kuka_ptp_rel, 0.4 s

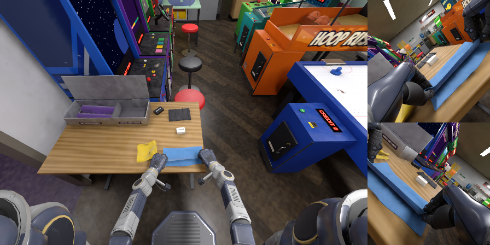R joints 45 -8 -40 63 97 -23 -116, 471 -100 32, 44 18 -88, 81 35 47, 0, tips 15 37 125, 22 49 125, 5 47 126, -12 47 122, -28 49 110. L joints 14 -12 -15 68 115 -17 -127, 444 106 32, 45 -16 -88, -83 28 -48, 0, tips 15 -42 124, 17 -53 126, 4 -47 125, -12 -47 122, -27 -60 109. Torso joints 780. Base. Head 0 52. Camera 107 0 835, 61 0 -79, 0 -100 0

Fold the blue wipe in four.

R: PTP_REL {A1 -1.19, A2 -0.67, A3 0.98, A4 1.14, A5 -5.36, A6 1.47, A7 5.45}
L: PTP_REL {A1 -2.59, A2 -0.29, A3 1.21, A4 0.91, A5 -3.97, A6 2.56, A7 5.03}
